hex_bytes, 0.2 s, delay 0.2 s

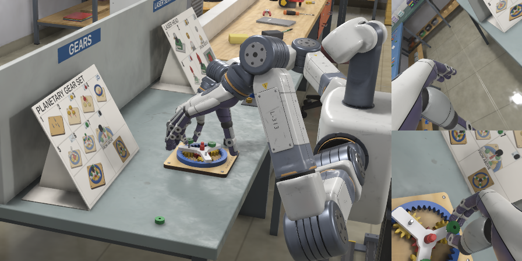R 18 761 1848, 0 100 0, -89 0 -45, 17, tips 15 31 124, 23 63 125, 6 62 125, -10 43 56, -22 42 51. L 39 489 1157, 0 100 0, 96 0 -27, 96, tips 15 12 123, 21 -106 124, 4 -106 125, -13 -107 122, -28 -104 102. Camera 828, 2 37 93, 100 -5 0

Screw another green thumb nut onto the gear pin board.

7FC7FA817800800800FAF800800800800800800800800800800800800800800800800800800800800800000800800800800800800800800800800800800800800800
